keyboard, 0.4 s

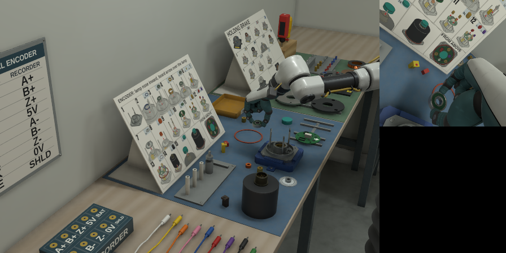R 214 679 1340, 7 99 11, -83 0 56, 15, tips 15 26 124, 15 68 125, 7 45 63, -10 43 56, -22 42 51. Base. Camera 797, 0 46 89, 100 0 0

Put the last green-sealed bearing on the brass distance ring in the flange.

> d58 r3 s26 i1 e19 l1 x15
